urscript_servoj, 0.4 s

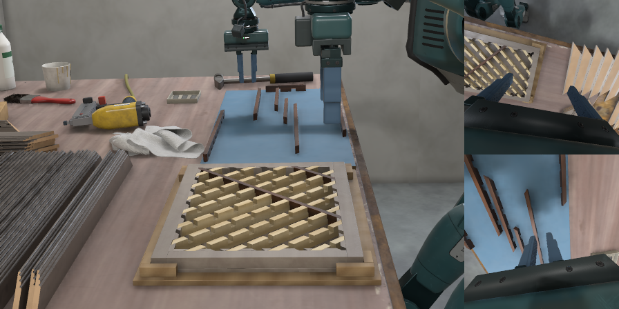R joints 84 67 -87 65 -91 87 -94, 489 -532 98, 0 1 -100, 100 5 0, 20. L joints 2 96 21 114 106 -108 27, 328 420 266, 0 -1 -100, 1 100 -1, 110. Torso joints 364. Base. Camera 380 1418 516, 8 -95 -30, -100 -7 -4
servoj([1.4742, 1.1635, -1.5253, 1.1390, -1.5815, 1.5203, -1.6483]) # right
rq_move(208) # right
servoj([0.0263, 1.6746, 0.3739, 1.9946, 1.8470, -1.8802, 0.4789]) # left
rq_move(0) # left
set_torso([0.364])
set_base([0.000, 0.000, 0.0000])

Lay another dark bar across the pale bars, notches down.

servoj([1.4564, 1.1120, -1.5156, 0.9083, -1.5837, 1.5018, -1.7761]) # right
servoj([0.0255, 1.6755, 0.3737, 1.9942, 1.8473, -1.8795, 0.4784]) # left
